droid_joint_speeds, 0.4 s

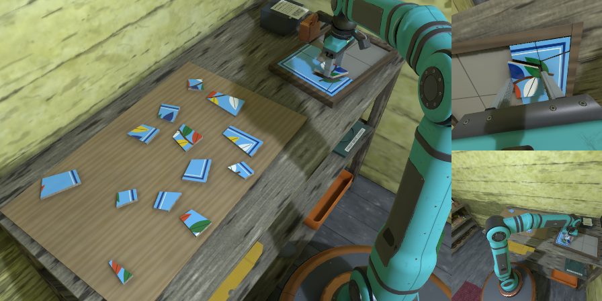R joints 39 6 105 0 69 -44, 558 -399 51, 0 0 -100, -9 100 0, 58. Camera 51 563 856, 47 -46 -76, -70 -72 0

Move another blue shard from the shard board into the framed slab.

[0.00, -0.01, 0.01, 0.00, 0.00, 0.00, 0.51]
